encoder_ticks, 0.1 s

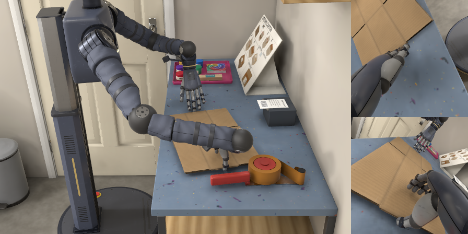R joints 37 54 -31 52 109 -101 -109, 468 -432 31, -3 25 -97, -9 96 26, 68, tips 15 2 124, 21 84 126, 4 85 125, -12 85 122, -28 87 109. L joints 47 31 -64 109 60 -85 -19, 415 73 29, -3 35 -94, -8 93 35, 26, tips 55 -104 75, 27 -141 100, 5 -149 107, -18 -145 97, -40 -123 85. Torso joints 735. Base. Camera 207 -1647 889, 8 87 -49, 99 -11 -4
2474,2661,1695,2643,3291,903,813,68,15,2,124,21,84,126,4,85,125,-12,85,122,-28,87,109,2577,2398,1317,3289,2735,1078,1836,26,55,-104,75,27,-141,100,5,-149,107,-18,-145,97,-40,-123,85,735,0,0,2048

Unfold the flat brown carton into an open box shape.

2473,2676,1707,2683,3305,896,849,53,16,15,125,21,84,126,4,84,125,-12,85,122,-27,87,109,2580,2389,1310,3280,2731,1071,1839,29,55,-104,75,26,-143,97,4,-154,101,-18,-145,97,-40,-122,86,734,0,0,2048
